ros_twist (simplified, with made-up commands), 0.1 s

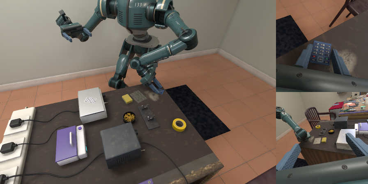R 451 -145 265, 34 92 -17, 94 -35 0, 110. L 398 332 15, -1 74 -68, 100 1 0, 46. Camera 1046 478 574, -68 -30 -67, -42 91 2

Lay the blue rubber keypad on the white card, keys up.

right_twist: {linear: {x: 0.000, y: 0.000, z: 0.000}, angular: {x: 0.00, y: 0.00, z: 0.00}}
right_gripper: {position: 0.110}
left_twist: {linear: {x: 0.000, y: 0.000, z: 0.000}, angular: {x: 0.00, y: 0.00, z: 0.00}}
left_gripper: {position: 0.039}
